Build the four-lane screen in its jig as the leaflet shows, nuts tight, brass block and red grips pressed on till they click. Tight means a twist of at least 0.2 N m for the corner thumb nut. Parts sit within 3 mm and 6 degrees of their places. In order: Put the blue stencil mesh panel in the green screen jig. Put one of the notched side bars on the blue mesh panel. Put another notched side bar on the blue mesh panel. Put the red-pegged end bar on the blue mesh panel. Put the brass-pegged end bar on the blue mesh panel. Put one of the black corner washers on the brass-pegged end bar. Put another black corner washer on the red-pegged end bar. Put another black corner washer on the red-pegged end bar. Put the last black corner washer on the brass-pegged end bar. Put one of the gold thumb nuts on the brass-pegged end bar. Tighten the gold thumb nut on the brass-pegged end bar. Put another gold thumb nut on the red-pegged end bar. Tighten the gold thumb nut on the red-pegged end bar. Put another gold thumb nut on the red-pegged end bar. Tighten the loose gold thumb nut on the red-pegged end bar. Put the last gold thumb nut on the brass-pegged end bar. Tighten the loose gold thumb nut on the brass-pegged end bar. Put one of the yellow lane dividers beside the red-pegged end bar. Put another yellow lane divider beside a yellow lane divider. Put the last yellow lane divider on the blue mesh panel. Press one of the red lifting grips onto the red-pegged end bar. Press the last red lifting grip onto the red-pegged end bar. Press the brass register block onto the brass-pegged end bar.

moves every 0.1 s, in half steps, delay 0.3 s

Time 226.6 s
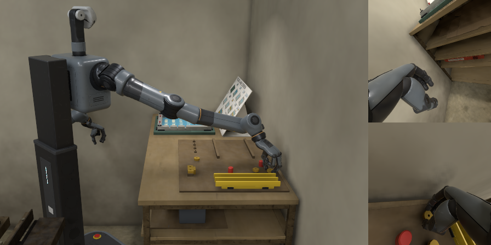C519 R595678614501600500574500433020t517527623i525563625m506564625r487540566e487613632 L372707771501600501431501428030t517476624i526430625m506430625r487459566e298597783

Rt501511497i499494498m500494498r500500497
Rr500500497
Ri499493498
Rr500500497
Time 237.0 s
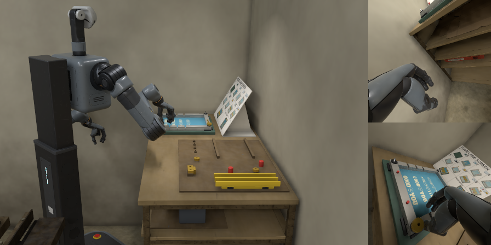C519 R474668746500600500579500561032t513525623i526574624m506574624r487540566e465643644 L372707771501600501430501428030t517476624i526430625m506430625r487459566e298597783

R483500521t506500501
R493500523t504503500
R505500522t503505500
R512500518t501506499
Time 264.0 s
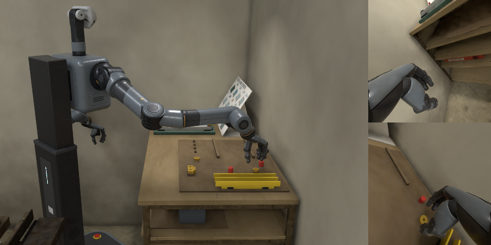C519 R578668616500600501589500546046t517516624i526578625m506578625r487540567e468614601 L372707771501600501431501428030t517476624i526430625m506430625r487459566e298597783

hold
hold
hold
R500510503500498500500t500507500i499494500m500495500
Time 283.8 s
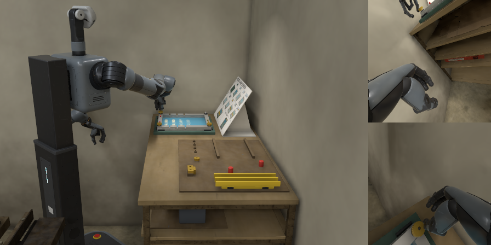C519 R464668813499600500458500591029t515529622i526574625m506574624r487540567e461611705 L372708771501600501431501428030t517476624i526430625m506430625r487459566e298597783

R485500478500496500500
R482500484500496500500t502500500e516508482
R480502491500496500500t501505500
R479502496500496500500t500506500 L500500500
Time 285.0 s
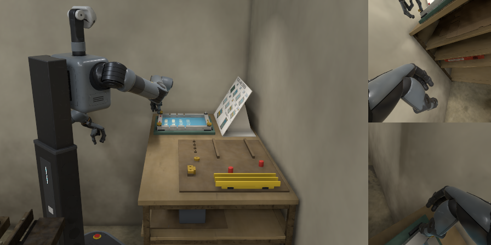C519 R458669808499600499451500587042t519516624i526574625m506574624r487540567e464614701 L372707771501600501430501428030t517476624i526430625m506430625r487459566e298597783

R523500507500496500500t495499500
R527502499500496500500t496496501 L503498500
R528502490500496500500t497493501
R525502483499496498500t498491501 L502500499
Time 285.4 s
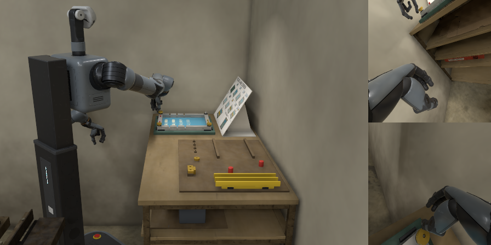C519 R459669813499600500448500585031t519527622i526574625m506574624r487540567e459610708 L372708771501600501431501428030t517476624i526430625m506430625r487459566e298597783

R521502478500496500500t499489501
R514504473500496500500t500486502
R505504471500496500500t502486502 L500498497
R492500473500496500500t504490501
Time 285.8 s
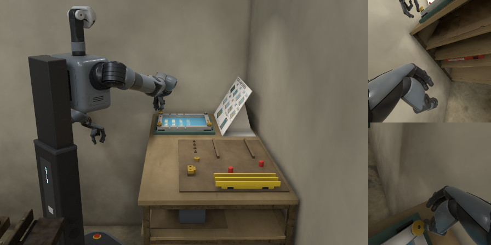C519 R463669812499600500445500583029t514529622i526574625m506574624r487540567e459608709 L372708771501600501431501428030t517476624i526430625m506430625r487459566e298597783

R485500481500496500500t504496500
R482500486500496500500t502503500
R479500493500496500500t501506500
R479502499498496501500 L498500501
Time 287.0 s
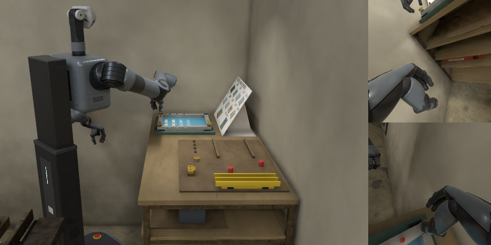C519 R464665804500600500431500573036t517521623i526574625m506574624r487540567e466610703 L372707771501600501431501428030t517476624i526430625m506430625r487459566e298597783

hold
hold
hold
R500516500t500504500i500495500m500495500
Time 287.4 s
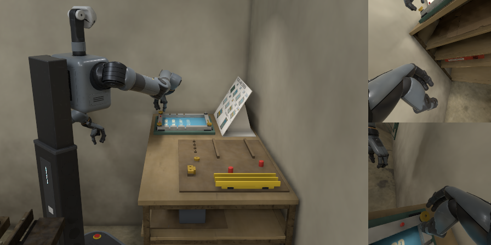C519 R466665803499600500429500570037t517520623i526574625m506574624r487540567e466609703 L372708771501600501431501428030t517476624i526430625m506430625r487459566e298597783

R498528501
R497522500i500495500
Rt500503500i500495500m500495500
Rt500503500i500495500
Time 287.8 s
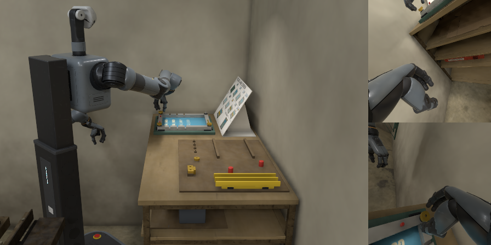C519 R466666803499600500429500570036t517521623i526573625m506573624r487540567e465610703 L372708771501600501431501428030t517476624i526430625m506430625r487459566e298597783

Rt500503500i500495500m500495500
Rt500503500i500495500m500495500
R500500500500504500500t500503500i500499500m500495500
R503500500500526500500t500504500m500501500
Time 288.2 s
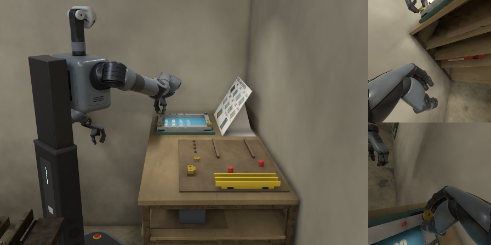C519 R465669803499600500429500570025t517525623i525566625m506567624r487540567e464610704 L372708771501600501431501428030t517476624i526430625m506430625r487459566e298597783

R502502499500550500500t501509498i500494498m500496498r500500499e534530450
R500502497500570500500t502520494i499488497m500491496r500500497
R499502498500584500500t503527489i499483494m500485493
R499500498500594500500t503526490m500486494r500500497
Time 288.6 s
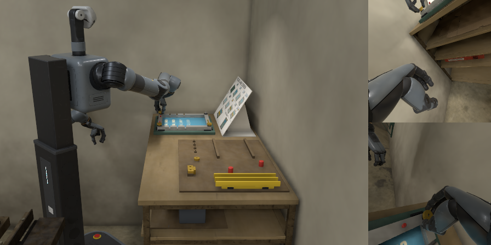C519 R465669804499600500435500576021t517527624i525565625m506564625r487540567e466612701 L372708771501600501431501428030t517476624i526430625m506430625r487459566e298597783

R497500500502596499500t504526490i499482494m500485494r500500497
R497500500502598499500r500500497
R497500500500598500500m500486494r500500497
R497500500500598500500r500500497
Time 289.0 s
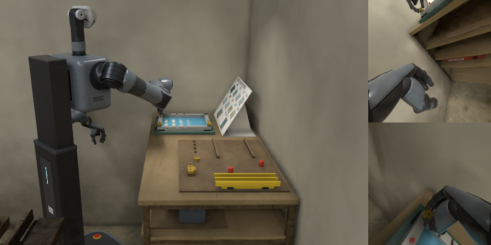C519 R465669803499600499489501599016t516530623i525564625m506563624r487540564e470620690 L372708771501600501431501428030t517476624i526430625m506430625r487459566e298597783

R497500500499594498500
R497500500499560498500r500501497
R499500498499522498500
hold
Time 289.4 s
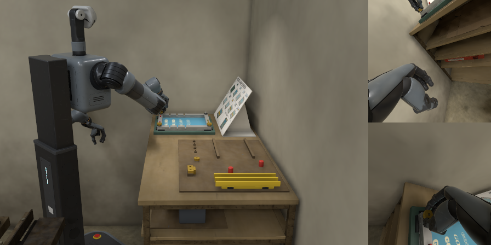C519 R465669803499600501559500581016t516530623i525563625m506563624r487540560e461627693 L372708771501600501431501428030t517476624i526430625m506430625r487459566e298597783

Rr500501499 L502498499
R499500498499502498500
R499500498500518500500
R499500498498538501500
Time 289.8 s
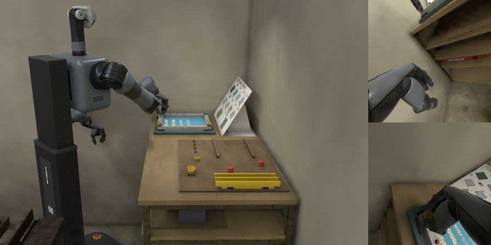C519 R465669804500600501578500562016t516530623i525563625m506563624r487541557e456627697 L372708771501600501430501428030t517476624i526430625m506430625r487459566e298597783

R499500498498556501500e462480543
R497502500500568500500e467458555
R497502500499576498500e463436563
R497502500497574500500e445424566
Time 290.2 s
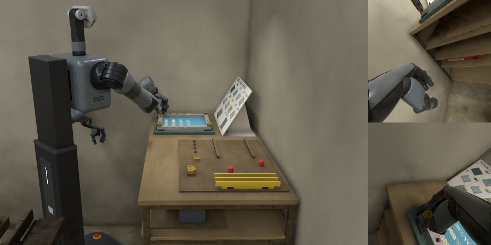C519 R465669804499600501586500551016t516530623i525563625m506563624r487542557e453626700 L372707771501600501431501428030t517476624i526430625m506430625r487459566e298597783

R499500498500548500500t506526490r500501500
R499500498500518500500
hold
hold
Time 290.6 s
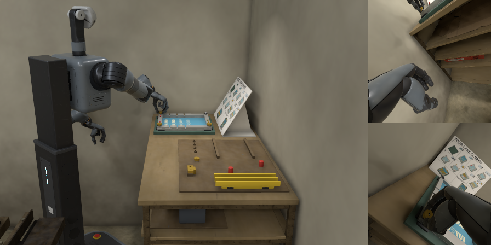C519 R465669804500600500600500500016t516530623i525563625m506563624r487542557e444614713 L372707771501600501430501428030t517476624i526430625m506430625r487459566e298597783

Rt504522492i499486495m500489495
Rt501509498i500495499m500496499e507492502
Rt499500500i500501500m500501500
Rt500499500i500501500m500501500
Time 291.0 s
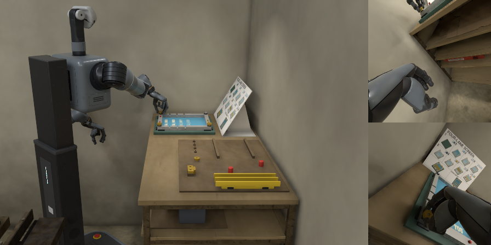C519 R465669804500600500600500493016t517530623i525563625m506562624r486543557e442612714 L372707771501600501430501428030t517476624i526430625m506430625r487459566e298597783

R500500500t500498500i500501500m500501500
Rt500498500i500501500m500501500
Rt500495500i501505500m500505500r500499501
R500498500500496500500i501506499m500506499r500499505
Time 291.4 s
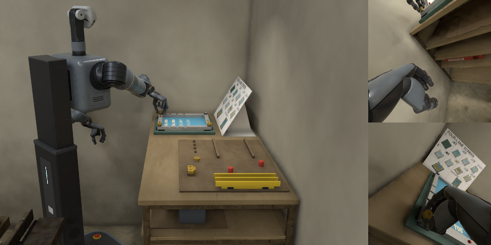C519 R465669804500600500600500493020t516528623i525565625m506565625r486543557e443611714 L372707771501600501431501428030t517476624i526430625m506430625r487459566e298597783

R500498500500470500500i500504499e555506476
R502502499500442500500i500501500m500502500r500499505e595508455
R503504495498428501500i500499500r500499505
R502502496500422503500m500499500
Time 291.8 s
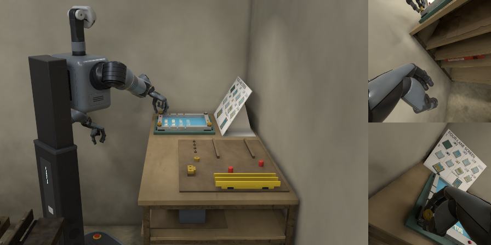C519 R464669804500600500600500497030t516524623i526571625m506570624r487542559e443611714 L372707771501600501431501428030t517476624i526430625m506430625r487459566e298597783

R500500497501418502500m500499500r500499503
R499500498501418502500
R499500498500420500500
R502498499500422500500r500500501
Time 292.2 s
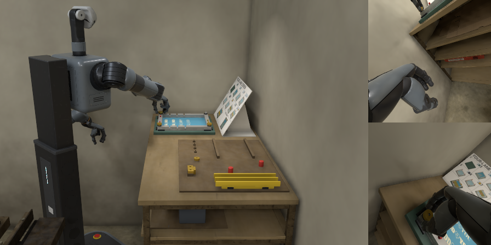C519 R465669804500600500587500549031t516523623i526570625m506571624r487541565e462613704 L372707771501600501431501428030t517476624i526430625m506430625r487459566e298597783

R503498498501446502500
R502498499501478502500
hold
hold
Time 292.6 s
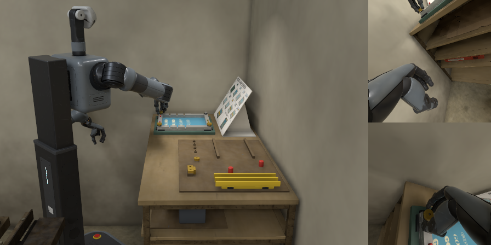C519 R465669803500600500546500589031t516523623i526570625m506570624r487540566e473613694 L372707771501600501431501428030t517476624i526430625m506430625r487459566e298597783

hold
hold
R501498502t500501500i500499500m500499500
Rt500504500i500495500m500495500
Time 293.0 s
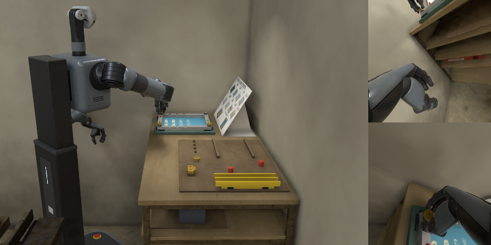C519 R465669803500600500542500591031t516523623i526570625m506570624r487540567e475612692 L372707771501600501431501428030t517476624i526430625m506430625r487459566e298597783

hold
Ri500495500m500495500
Rt500503500i500495500m500495500
Rt500503500i500499500m500495500
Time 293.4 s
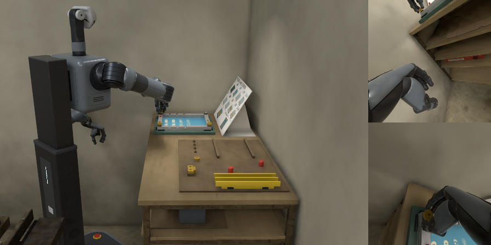C519 R465669804500600500542500591026t516525623i525567625m506567625r487540567e474612692 L372707771501600501431501428030t517476624i526430625m506430625r487459566e298597783

Rt501500500i500499499m500499499
R499502498t501510498i500494498m500495498r500500498
Rt502520494i499488497m500491496r500500497
Ri499489497m500491496
R499500498501508502500t502519494i499488497m500490496r500500497
R500500500501518502500t503519494r500500497
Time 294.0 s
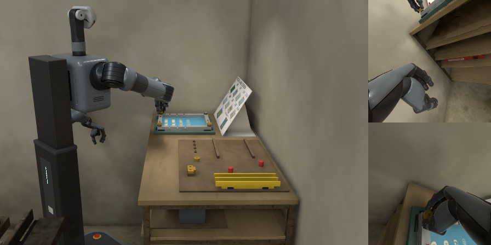C519 R465669804500600500542500591019t517528623i525564624m506563624r487540566e474612693 L372707771501600501431501428030t517476624i526430625m506430625r487459566e298597783

R500500500500526500500t503520494i499488496m500489496r500500497
R499500498499532498500t504522493i499488496r500500497
R499500498499534498500t504523492i499487495m500488495r500500497
R499500498500536500500t505526490i499485495m500487494
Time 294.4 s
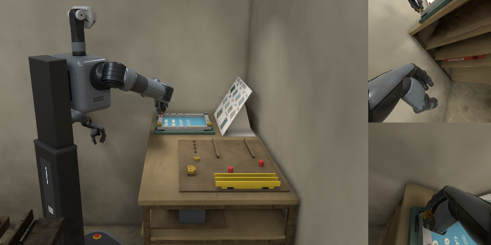C519 R465669804499600501550500587018t515529623i525563625m506563624r487540562e474613693 L372707771501600501431501428030t517476624i526430625m506430625r487459566e298597783

R499500498500536500500t505527490m500486494r500501498e479500522
R499500498500532500500
R498500501500520500500i499484494r500501499
hold
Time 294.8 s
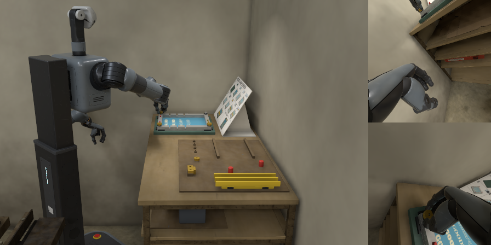C519 R465669804500600501573500569017t516530623i525564625m506563624r487541558e469614697 L372707771501600501431501428030t517476624i526430625m506430625r487459566e298597783

R499500498r500501499
hold
R499500498498504501500
R499500498498520501500
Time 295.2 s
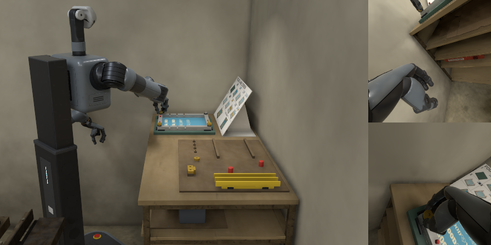C519 R465669804500600501578500562017t515529623i525563624m506562624r487542558e467614699 L372707771501600501430501428030t517476624i526430625m506430625r487459566e298597783

R498500501500538500500
R498500501500556500500
R498500501500570500500
R497500500499576498500e422474559
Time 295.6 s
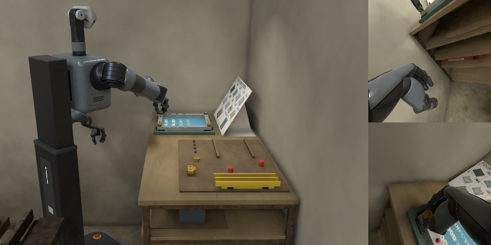C519 R465669804499600500584501554017t515529623i525563624m506562624r486542557e465615700 L372707771501600501431501428030t517476624i526430625m506430625r487459566e298597783

R497502500499572498500t507527490i499485495e420456561
R497500500500546500500
hold
hold
